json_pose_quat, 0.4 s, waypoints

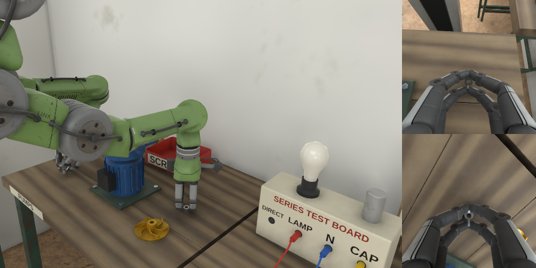R 487 -202 19, 0 0 -100, -80 -60 0, 0, tips 19 -6 144, 18 7 144, -18 6 144, -18 -7 144. L 378 204 36, -52 0 -85, 1 100 -1, 0, tips 19 4 143, 18 -4 144, -18 -9 145, -18 4 145. Base. Camera -141 -732 576, 73 57 -39, 63 -78 4
{"right": {"position": [0.487, -0.202, 0.019], "rotation": [0.001, 0.894, -0.447, 0.000], "gripper": 0.000, "thumb": [0.019, -0.006, 0.144], "index": [0.018, 0.007, 0.144], "middle": [-0.018, 0.006, 0.144], "ring": [-0.018, -0.007, 0.144]}, "left": {"position": [0.378, 0.204, 0.036], "rotation": [0.272, -0.008, -0.962, 0.001], "gripper": 0.000, "thumb": [0.019, 0.004, 0.143], "index": [0.018, -0.004, 0.144], "middle": [-0.018, -0.009, 0.145], "ring": [-0.018, 0.004, 0.145]}, "base": [0.000, 0.000, 0.000]}

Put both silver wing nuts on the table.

{"right": {"position": [0.485, -0.202, 0.019], "rotation": [0.000, 0.894, -0.447, 0.000], "thumb": [0.019, 0.023, 0.123], "index": [0.018, -0.036, 0.107], "middle": [-0.018, -0.036, 0.108], "ring": [-0.018, 0.036, 0.109]}, "left": {"position": [0.378, 0.204, 0.029], "rotation": [0.267, -0.008, -0.964, 0.000], "gripper": 0.001, "thumb": [0.018, -0.026, 0.121], "index": [0.018, 0.038, 0.107], "middle": [-0.018, 0.038, 0.106], "ring": [-0.018, -0.039, 0.105]}}
